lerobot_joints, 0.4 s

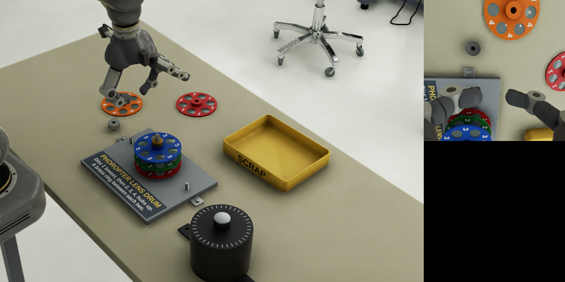R joints 9 1 6 125 -16 58 -11, 467 -18 103, 8 -1 -100, 99 -11 8, 29, tips 0 -27 158, 30 124 157, 0 24 161, -30 124 158. Torso joints 656. Camera -417 -1040 1043, 59 52 -62, 68 -73 3
{"j1.pos": 8.7, "j2.pos": 0.6, "j3.pos": 6.4, "j4.pos": 125.5, "j5.pos": -15.7, "j6.pos": 57.5, "j7.pos": -10.9, "grip.pos": 19, "thumb_x.pos": 0.0, "thumb_y.pos": -27.4, "thumb_z.pos": 158.3, "index_x.pos": 30.3, "index_y.pos": 124.0, "index_z.pos": 157.2, "middle_x.pos": 0.0, "middle_y.pos": 24.5, "middle_z.pos": 160.6, "ring_x.pos": -30.3, "ring_y.pos": 124.1, "ring_z.pos": 157.6, "t1.pos": 656.0}

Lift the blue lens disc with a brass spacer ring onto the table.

{"j1.pos": 15.0, "j2.pos": -4.6, "j3.pos": -0.6, "j4.pos": 125.9, "j5.pos": -17.3, "j6.pos": 64.4, "j7.pos": -26.7, "grip.pos": 19, "thumb_x.pos": 0.0, "thumb_y.pos": -27.5, "thumb_z.pos": 158.4, "index_x.pos": 30.3, "index_y.pos": 124.0, "index_z.pos": 157.4, "middle_x.pos": 0.0, "middle_y.pos": 24.9, "middle_z.pos": 160.9, "ring_x.pos": -30.3, "ring_y.pos": 124.7, "ring_z.pos": 157.3, "t1.pos": 656.0}
